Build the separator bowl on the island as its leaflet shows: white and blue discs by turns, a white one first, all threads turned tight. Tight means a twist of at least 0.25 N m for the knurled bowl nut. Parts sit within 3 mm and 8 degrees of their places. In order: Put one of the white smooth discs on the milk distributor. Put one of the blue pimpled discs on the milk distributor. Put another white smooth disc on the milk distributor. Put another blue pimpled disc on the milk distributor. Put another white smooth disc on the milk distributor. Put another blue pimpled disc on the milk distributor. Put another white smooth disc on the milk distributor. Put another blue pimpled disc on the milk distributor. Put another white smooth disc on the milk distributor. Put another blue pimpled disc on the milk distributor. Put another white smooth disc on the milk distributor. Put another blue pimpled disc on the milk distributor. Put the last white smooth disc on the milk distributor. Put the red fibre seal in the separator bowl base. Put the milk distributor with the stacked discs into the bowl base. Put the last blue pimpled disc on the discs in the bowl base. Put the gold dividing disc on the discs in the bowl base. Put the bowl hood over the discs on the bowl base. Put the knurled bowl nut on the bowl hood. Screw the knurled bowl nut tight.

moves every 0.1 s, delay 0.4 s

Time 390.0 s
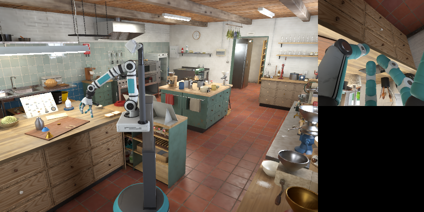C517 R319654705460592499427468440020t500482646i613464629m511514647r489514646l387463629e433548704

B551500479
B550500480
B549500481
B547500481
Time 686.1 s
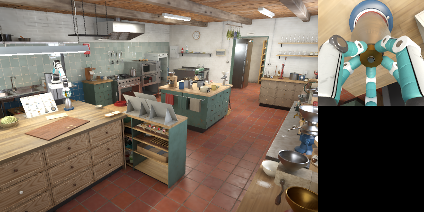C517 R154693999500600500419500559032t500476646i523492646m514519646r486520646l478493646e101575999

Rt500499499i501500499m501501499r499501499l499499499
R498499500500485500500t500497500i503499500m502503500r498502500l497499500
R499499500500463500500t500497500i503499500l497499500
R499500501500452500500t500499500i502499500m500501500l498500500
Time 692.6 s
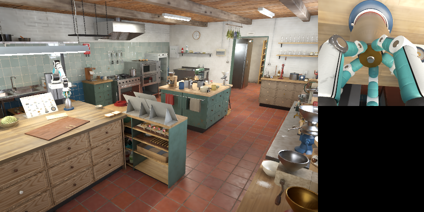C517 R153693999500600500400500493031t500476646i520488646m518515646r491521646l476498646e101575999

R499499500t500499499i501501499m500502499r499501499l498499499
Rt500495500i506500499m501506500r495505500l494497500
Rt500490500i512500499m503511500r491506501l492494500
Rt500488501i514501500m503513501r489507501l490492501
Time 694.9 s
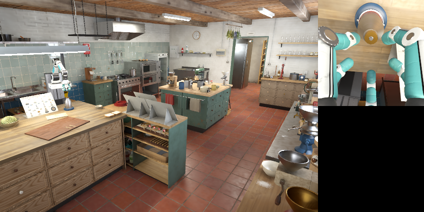C517 R157663997500600500400500493066t500459646i539487646m524533646r476533646l462487647e097569999

hold
hold
hold
hold
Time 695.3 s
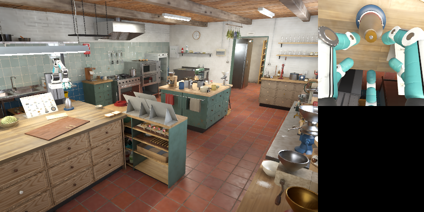C517 R159658996499600500400499493066t500459646i539487646m524533646r476533646l462487647e097569999

R497499500
hold
hold
R499499501
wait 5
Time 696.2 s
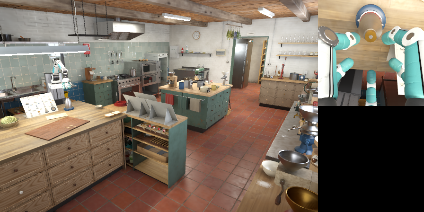C517 R159658996499600500400499493066t500459646i539487646m524533646r476533646l462487647e097569999

hold
hold
hold
hold
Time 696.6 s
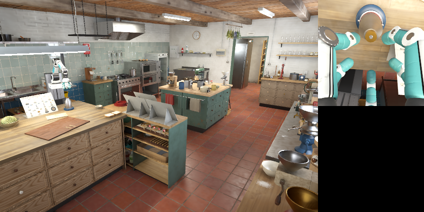C517 R159658996499600500400499493066t500459646i539487646m524533646r476533646l462487647e097569999

hold
hold
hold
hold
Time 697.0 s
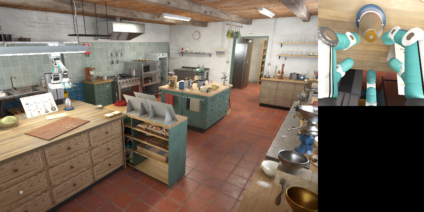C517 R159658996499600500400499493066t500459646i539487646m524533646r476533646l462487647e097569999

done
